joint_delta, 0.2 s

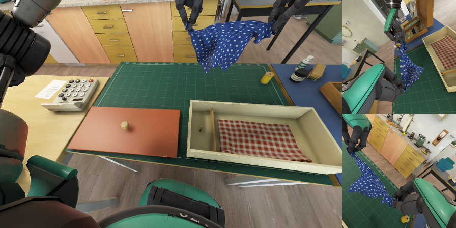R joints 109 47 -68 93 85 -77 23, 612 -136 286, 0 11 -99, 90 43 4, 0, tips 19 42 124, 26 52 126, 7 45 124, -10 43 56, -22 41 51. L joints 110 41 -70 85 105 -77 -17, 590 93 285, 2 -4 -100, -44 90 -5, 0, tips 13 -43 124, 22 -48 125, 6 -48 126, -11 -43 56, -22 -42 51. Torso joints 163. Base. Camera 187 23 421, 52 21 -83, 27 -96 -7

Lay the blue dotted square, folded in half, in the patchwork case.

R513486484503499506521500t499523490i494486494m497490494r500500500l500500500 L503480496496492506514500t505475488i498513494m499514491r500500500l501500500 B500500500
